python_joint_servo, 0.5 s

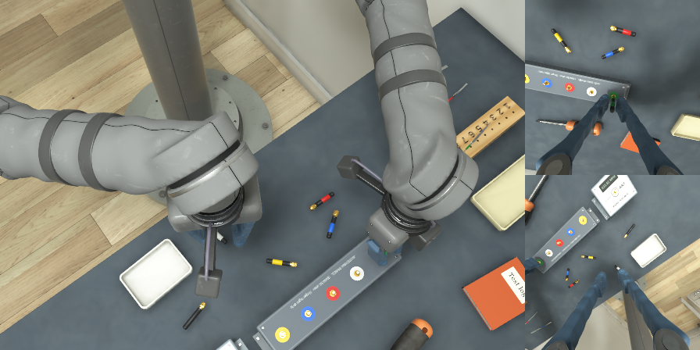R joints 71 20 -60 76 118 -137 119, 620 -129 156, 0 0 -100, -34 -94 0, 22. L joints 75 -2 -60 27 86 -101 -113, 733 82 66, 9 -2 -100, -19 98 -4, 14. Camera 801 -167 821, -33 18 -93, 48 88 0
right.servo_j([1.247, 0.358, -1.040, 1.322, 2.058, -2.389, 2.071])
right.gripper.move(0.022)
left.servo_j([1.306, -0.033, -1.042, 0.466, 1.504, -1.764, -1.974])
left.gripper.move(0.014)

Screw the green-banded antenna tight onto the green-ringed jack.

left.servo_j([1.306, -0.027, -1.082, 0.467, 1.530, -1.741, -0.728])
